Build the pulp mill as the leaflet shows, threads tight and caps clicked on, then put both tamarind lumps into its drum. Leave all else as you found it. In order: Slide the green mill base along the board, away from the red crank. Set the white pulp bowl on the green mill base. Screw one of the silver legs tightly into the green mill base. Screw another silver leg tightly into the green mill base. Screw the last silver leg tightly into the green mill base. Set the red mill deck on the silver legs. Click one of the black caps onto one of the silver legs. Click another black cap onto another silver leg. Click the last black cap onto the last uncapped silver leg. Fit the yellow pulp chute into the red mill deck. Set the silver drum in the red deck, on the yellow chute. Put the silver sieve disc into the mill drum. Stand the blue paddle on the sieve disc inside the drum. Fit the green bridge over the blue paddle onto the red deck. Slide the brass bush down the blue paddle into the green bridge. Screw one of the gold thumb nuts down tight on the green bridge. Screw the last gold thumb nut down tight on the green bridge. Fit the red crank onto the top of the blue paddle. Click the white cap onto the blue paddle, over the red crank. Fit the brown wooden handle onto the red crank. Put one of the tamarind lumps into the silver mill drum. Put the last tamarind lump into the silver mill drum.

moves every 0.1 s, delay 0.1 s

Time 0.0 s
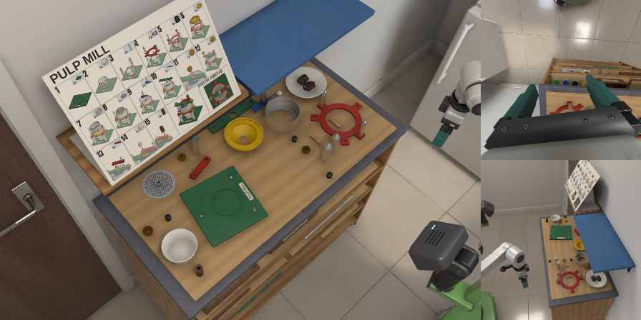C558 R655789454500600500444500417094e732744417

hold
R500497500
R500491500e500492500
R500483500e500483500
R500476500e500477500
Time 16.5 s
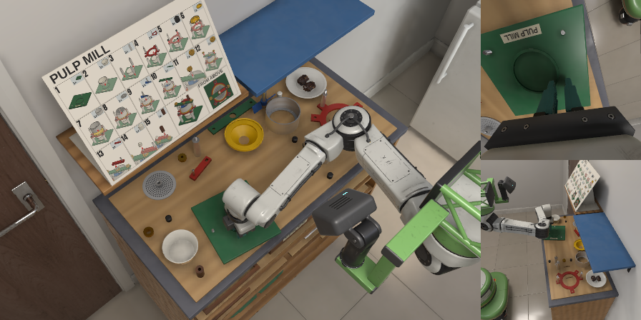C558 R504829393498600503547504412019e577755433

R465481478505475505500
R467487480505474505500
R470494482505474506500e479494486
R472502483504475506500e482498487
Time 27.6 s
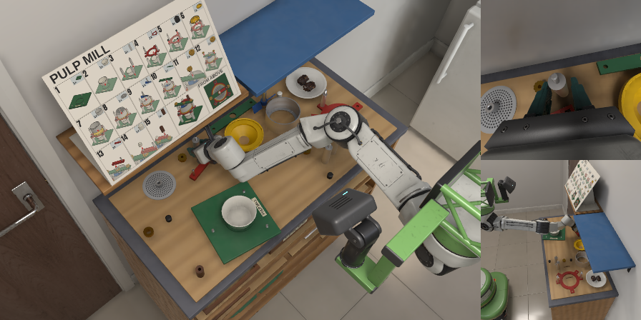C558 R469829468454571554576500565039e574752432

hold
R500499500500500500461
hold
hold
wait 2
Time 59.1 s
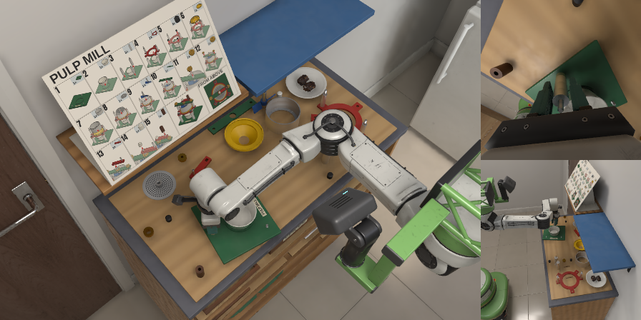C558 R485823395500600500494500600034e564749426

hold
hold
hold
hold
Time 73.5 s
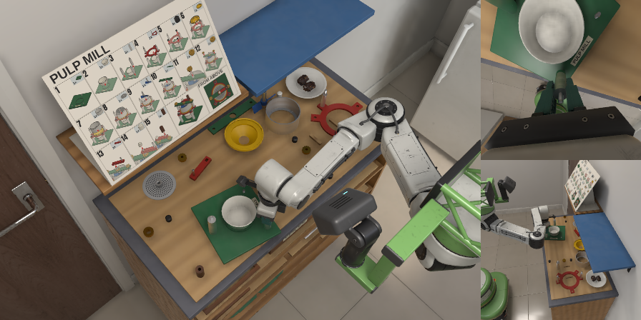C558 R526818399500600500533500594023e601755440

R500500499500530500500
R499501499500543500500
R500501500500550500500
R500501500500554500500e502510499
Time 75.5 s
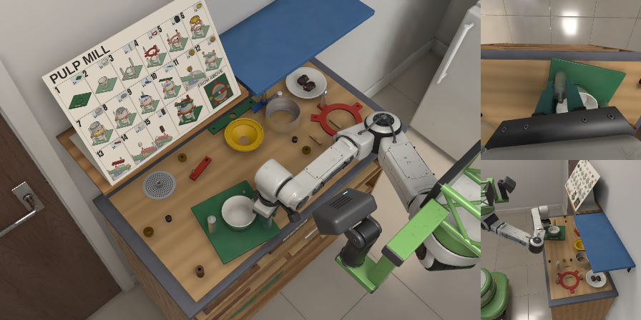C558 R525819399500600500432500426023e601768438

R501500499500555500500e500492502
R501500499500555500500
R500500499500554500500e500508498
R500500499500547500500
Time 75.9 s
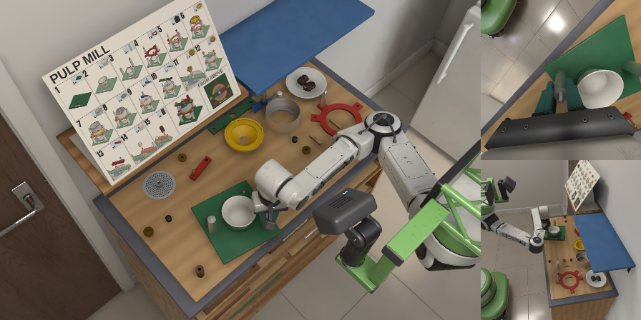C558 R525819399500600500400500497023e601768438

R500500499500538500500
R500500499500522500500
R500500499500508500500
hold
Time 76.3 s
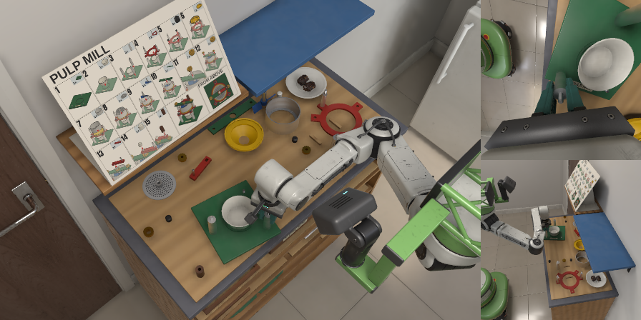C558 R526819399500600500412500547023e601772437

hold
R500500499500500500511
hold
hold
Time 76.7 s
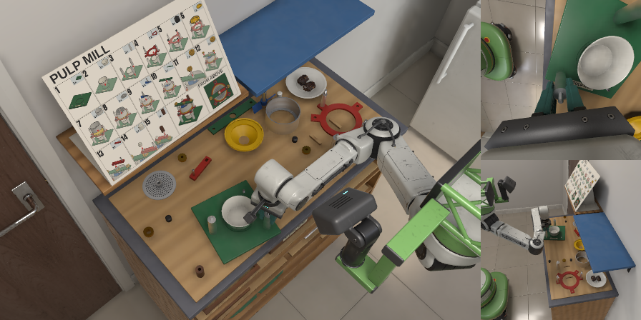C558 R526819399500600500414500551023e602772437

hold
R500500500500499500500
hold
R500500500500492500500
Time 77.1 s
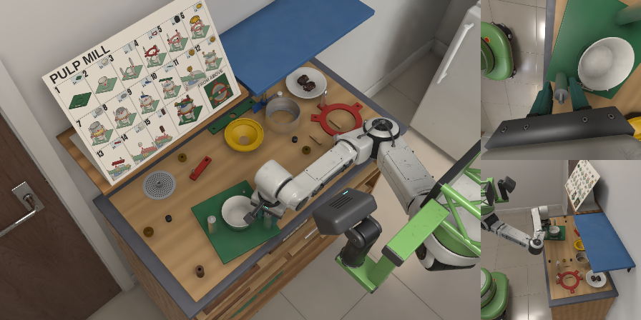C558 R526819399500600500413500550034e601772437

R500500500500478500500e501492503
R500499500500463500500
R500499500500452500500
R500500500500447500500e499487503
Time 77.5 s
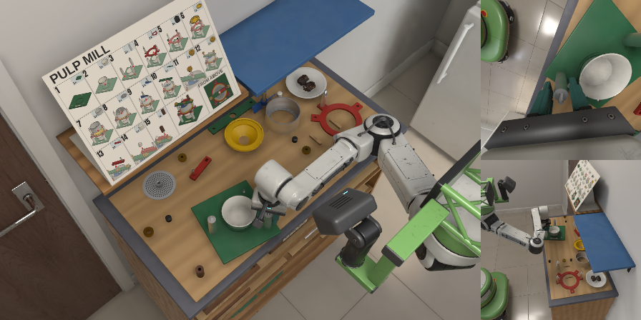C558 R525819399500600500401500514034e601769438

R500500499500445500500
R500499500500444500500
R500500500500443500500e500486503
R500500500500444500500
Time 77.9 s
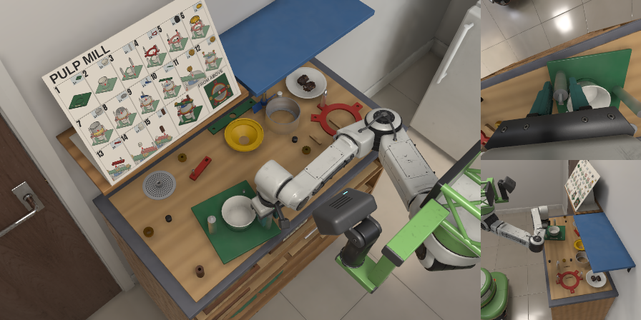C558 R525819399500600500421500439034e601765439

R500499500500444500500
R500499500500444500500
R501500500500444500500e500487502
R501500499500444500500
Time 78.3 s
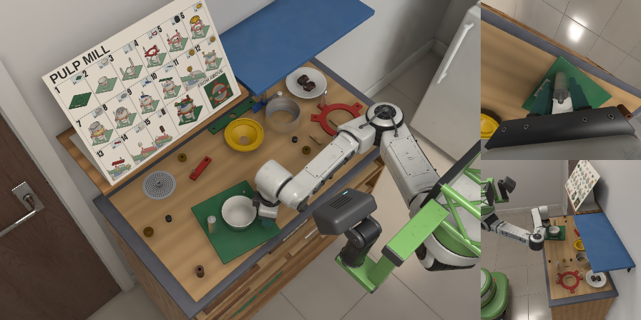C558 R525819399500600500480500402034e601760440

R500499500500444500500
R500499500500444500500
R500500500500444500500e499490501
R500500499500444500500
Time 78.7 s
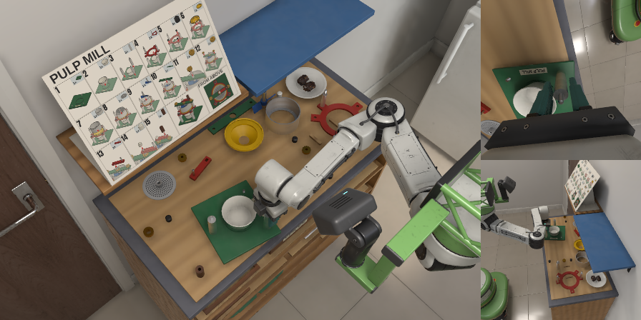C558 R525819399500600500557500418034e601756440

R500499500500444500500e499488501
R500499500500444500500
R500500500500444500500
R500500500500444500500e498491500
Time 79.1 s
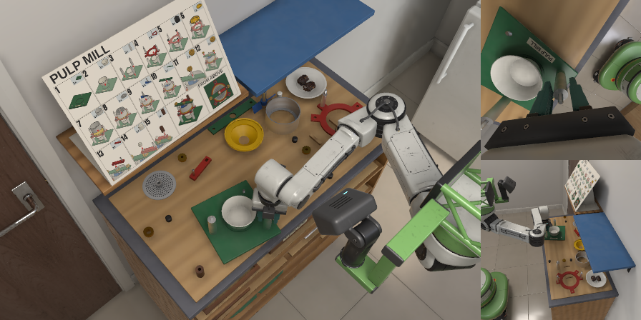C558 R525819399500600500600500495034e600751441

R500499500500444500500
R500499500500443500500
R500500500500443500500e498490500
R500500500500444501500
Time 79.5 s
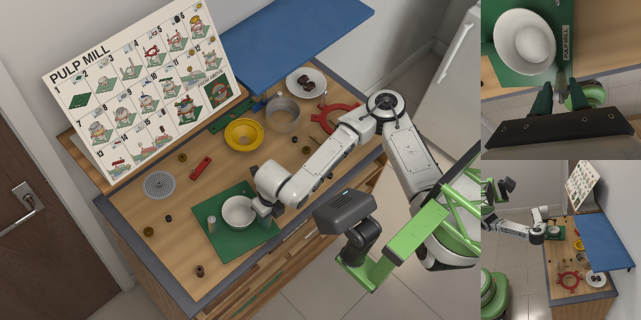C558 R525819399501600500572500569034e599748441

R501500500500444500500
R501499500500444500500e498492499
R500499500500444500500
R500499500500448500500
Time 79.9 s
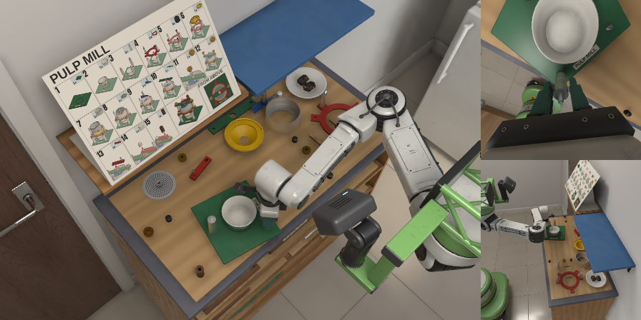C558 R526819399501600500500500600034e599744441

R500500500500456500500e499493500
R500500500500469500500
R500500500500485500500
hold
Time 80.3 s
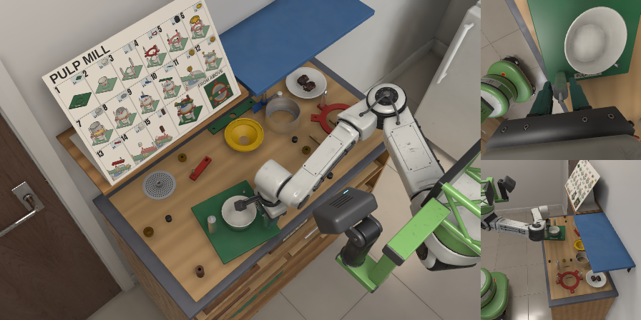C558 R526819399500600501447500585034e598741441

hold
R500499500500501500466
hold
hold
hold
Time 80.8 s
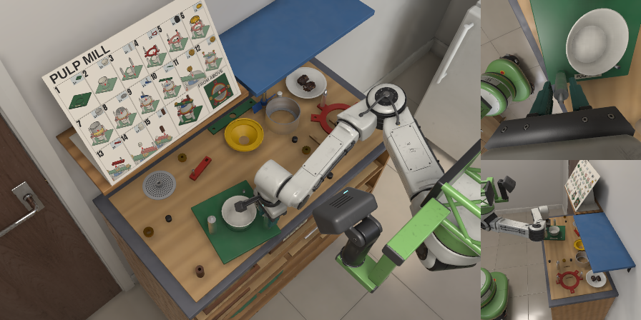C558 R526819399501600500447500585034e598742441

hold
hold
R500500500500508500500
R500500500500522500500
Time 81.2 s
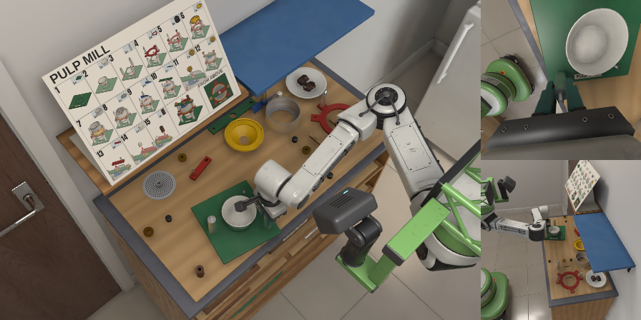C558 R525819399501600500447500585023e598742441

R500500500500536500500
R500500500500547500500e501505500
R500500500500554500500
R500500499500556500500
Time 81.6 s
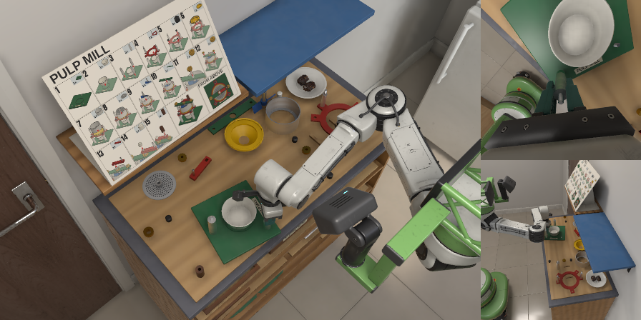C558 R525819399501600500481500598023e599744441

R500500499500556500500
R500500500500556500500e501507500
R500500500500556500500
R500500500500556500500
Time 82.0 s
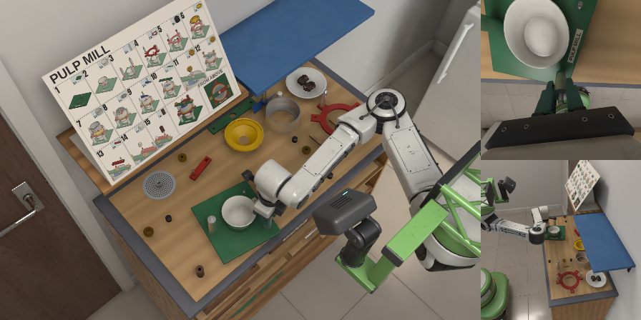C558 R525819399500600500566500575023e599747441

R500500500500556500500e502508500
R500500500500556500500
R500500500500556500500e502508500
R500500500500557500500
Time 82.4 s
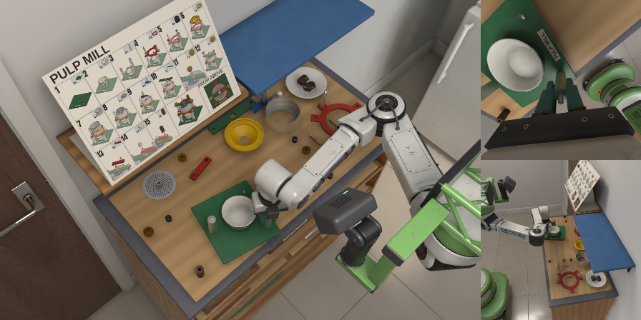C558 R525819399500600500600500505023e600751441

R500500500500557500500e502508500
R500500500500556500500
R500500500500556500500
R500500500500556500500e501510499
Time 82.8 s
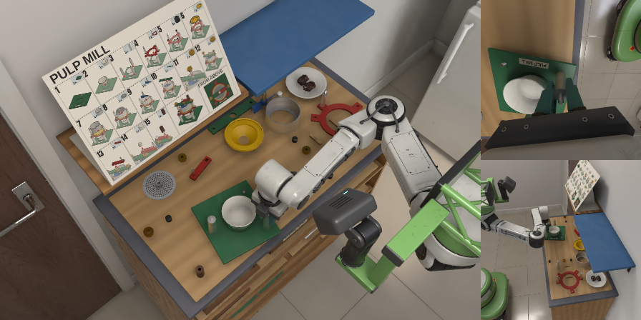C558 R525819399500600500572500431023e601754441

R500500500500556500500
R500500500500556500500e500507499
R500500500500556500500
R500500500500556500500
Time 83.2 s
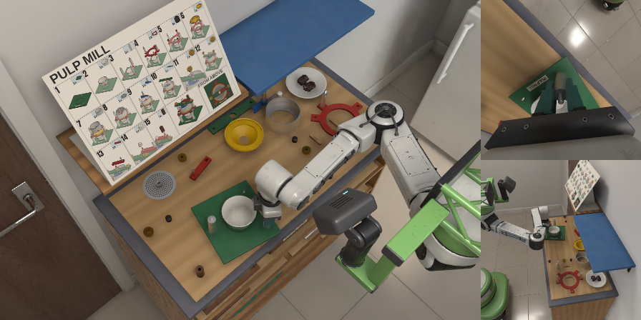C558 R525819399500600500509500400023e601758440

R500500500500556500500
R500500500500556500500e501512498
R500500500500556500500
R500500500500557500500e500510498
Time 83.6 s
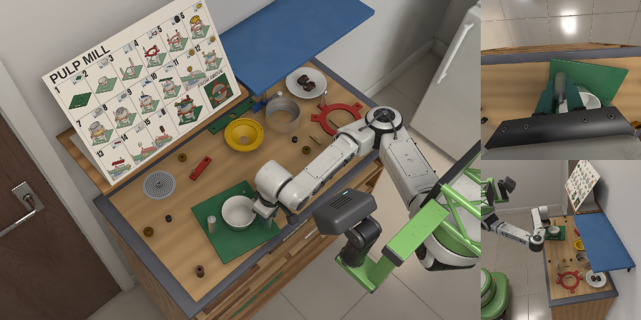C558 R525819399500600501427500431023e601764439

R500500500500557500500
R500500499500556500500
R500500499500551500500e501512497
R500500500500544500500
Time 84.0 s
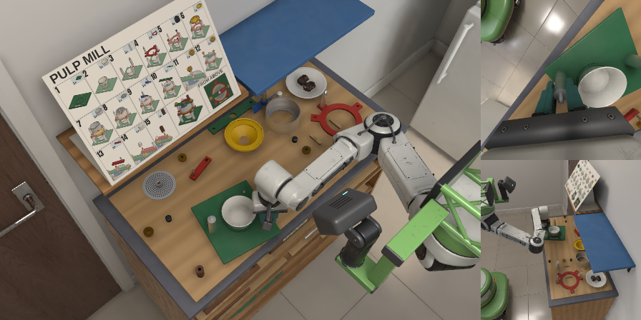C558 R525819399500600501400500506023e601769438

R500500500500531500500
R500499500500515500500
hold
hold
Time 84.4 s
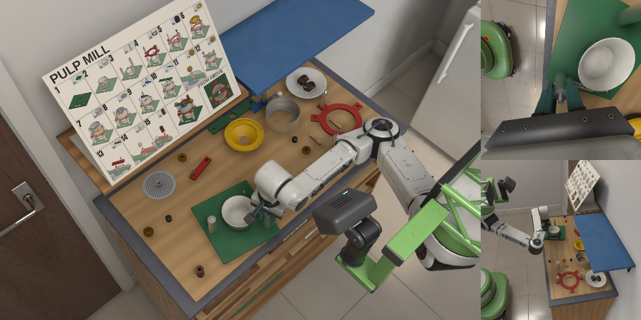C558 R525819399500600501413500550023e601772437

R500499500500500500511
hold
hold
hold
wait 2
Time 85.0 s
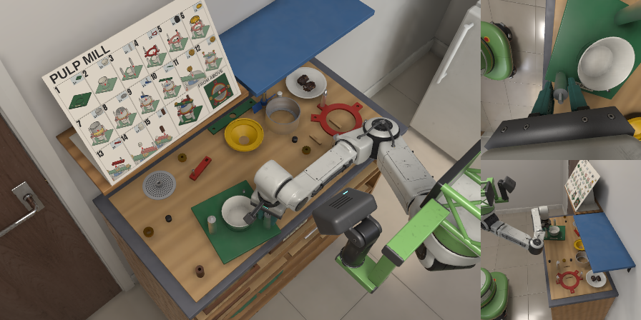C558 R525819399500600501413500550030e601772437

R500500499500498500500
R500500499500485500500
R500500500500471500500e501491503
R501500500500457500500
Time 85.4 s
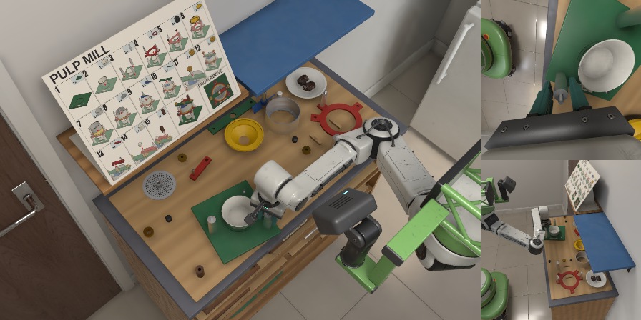C558 R525819399500600501410500543034e601772437

R501500500500449500500
R500499500500445500500e500486504
R500499500499444500500
R500500500500444500500e500486503
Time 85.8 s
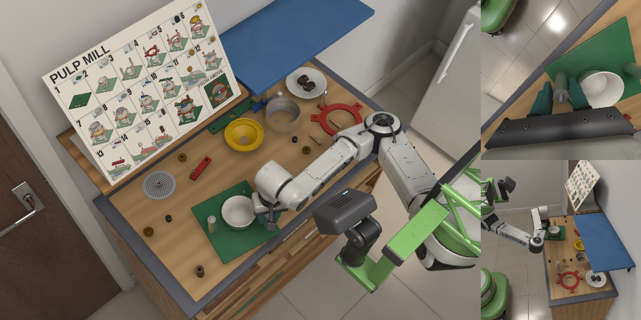C558 R526819399500600501401500485034e601767439

R500500500500444500500
R500499499500444500500
R500500500500444500500e499488502
R500500500500444500500
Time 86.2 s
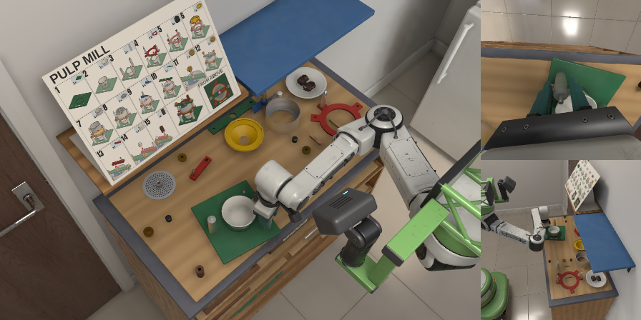C558 R525819399500600500451500413034e601762440

R500499500500444500500
R500499499500444500500e500488502
R500500500500444500500
R500500500500443500500
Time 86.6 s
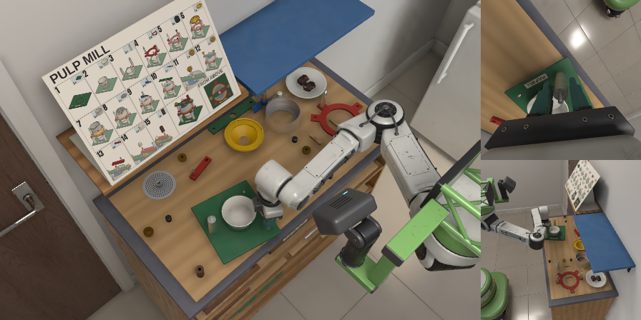C558 R525819399500600500520500402034e601757440

R500499500500443500500e499489501
R500499499500444500500
R500499500500444500500
R501500500500444500500e498491500
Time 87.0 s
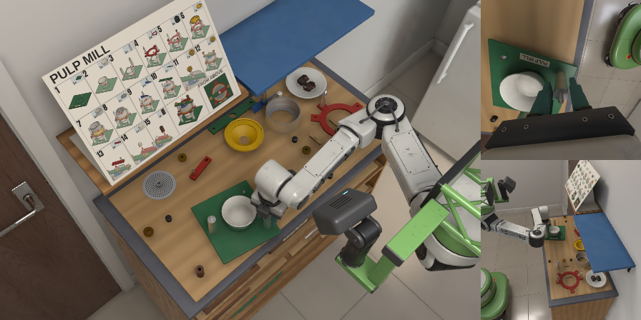C558 R525819399500600500590500456034e600752441

R501500500500444500500
R500500500500444500500
R500499500500444500500e498490500
R500499500500444501500
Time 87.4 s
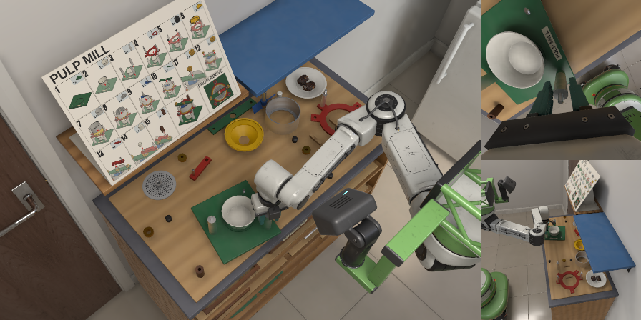C558 R526819399501600500594500535034e600749441

R500499500500444501500
R500500500500444500500e499492501
R500500500500444500500
R501500500500444500500
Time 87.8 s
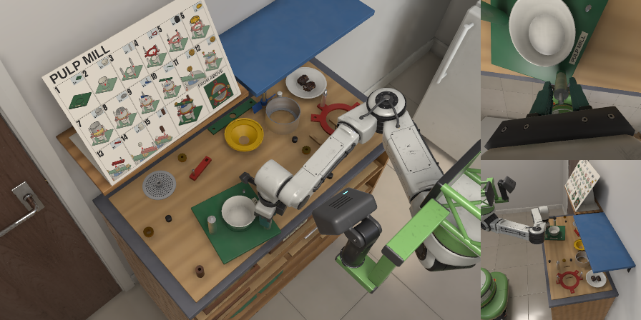C558 R525819399500600500539500592034e599746441

R501500500500445500500e498493499
R500499500500452500500
R500499500500461500500
R500500500500477500500
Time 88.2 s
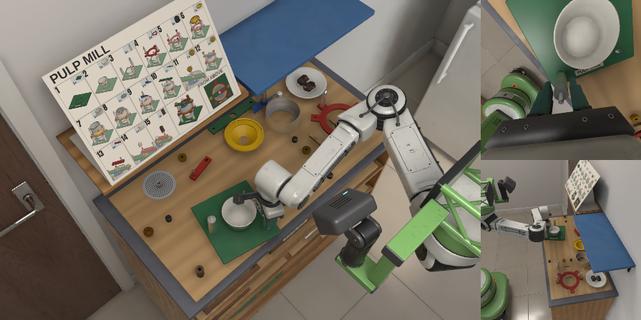C558 R526819399500600500472500596034e598743441

hold
hold
R500499500500500500466
hold
hold
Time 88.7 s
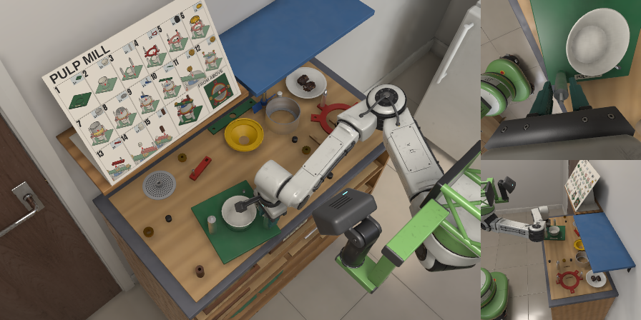C558 R526819399500600500446500584034e598742441

hold
hold
hold
R500500500500503500500
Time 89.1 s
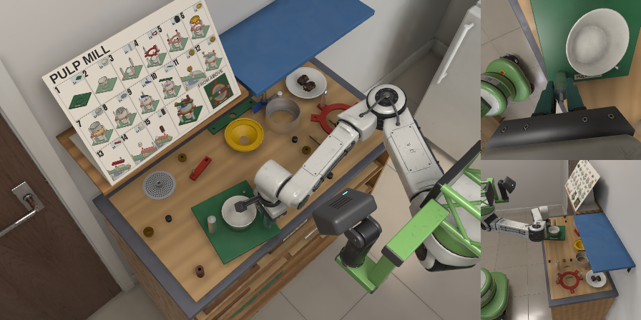C558 R526819399500600500446500584023e598742441

R500500500500515500500e500500500
R500500500500529500500
R500500500500543500500
R500500500500552500500e502505501
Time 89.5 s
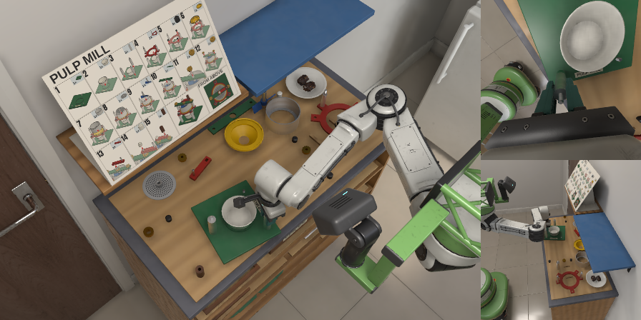C558 R525819399500600500465500594023e598743441

R500500500500555500500
R500500500500556500500
R500500500500556500500e501509500
R500500500500556500500
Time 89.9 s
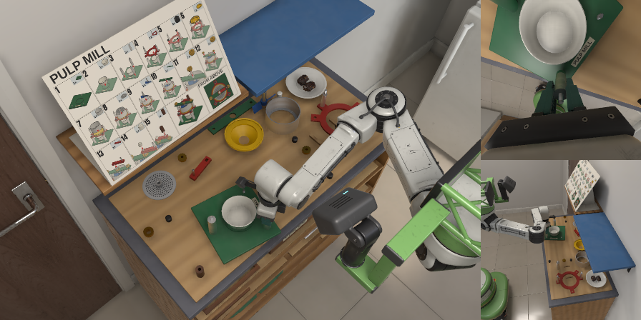C558 R525819399500600500530500595023e599746441

R500500500500556500500e501506500
R500500500500556500500
R500500500500556500500
R500500500500556500500e502509500
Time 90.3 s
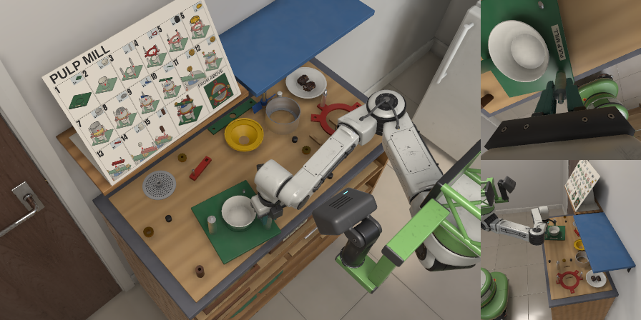C558 R525819399500600500590500544023e600749441

R500500500500556500500
R500500500500556500500
R500500500500557500500e502508500
R500500500500557500500
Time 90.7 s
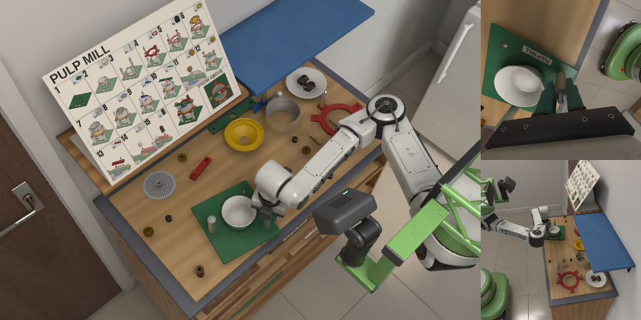C558 R525819399500600500590500456023e600753441

R500500500500556500500
R500500500500556500500e501510499
R500500500500556500500
R500500500500556500500
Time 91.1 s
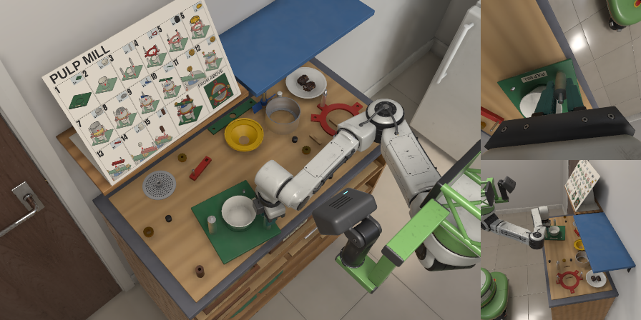C558 R525819399500600500529500404023e601757440

R500500500500556500500e501509499
R500500500500556500500
R500500500500556500500
R500500500500556500500
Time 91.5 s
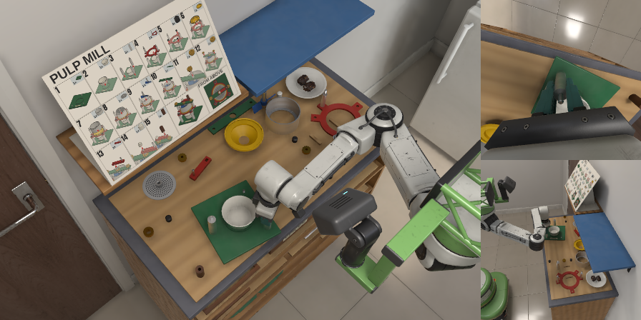C558 R525819399500600500460500408023e601761440

R500500500500556500500e501511498
R500500500500557500500
R500500500500557500500
R500500499500555500500e501513497
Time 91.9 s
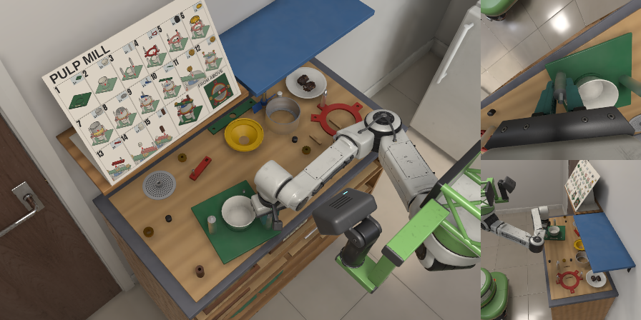C558 R525820399500600500406500466023e601767439

R500500499500548500500
R500500500500538500500
R500500500500522500500
R500500500500509500500
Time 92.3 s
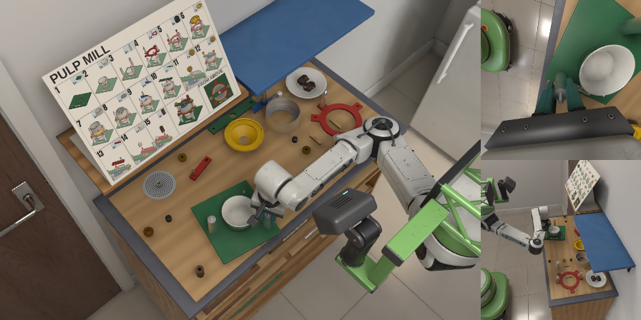C558 R525820399500600500410500543023e601772437

hold
hold
R500500500500499500511
hold
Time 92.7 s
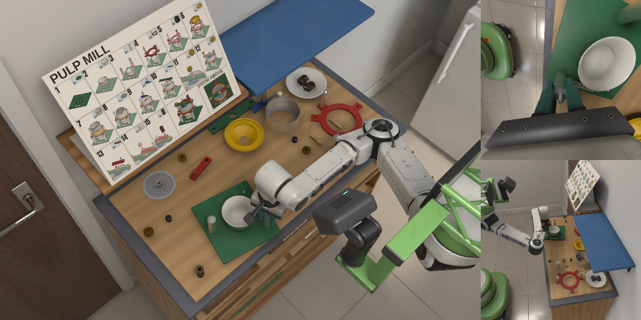C558 R525820399500600500414500550023e601773437

hold
hold
hold
hold
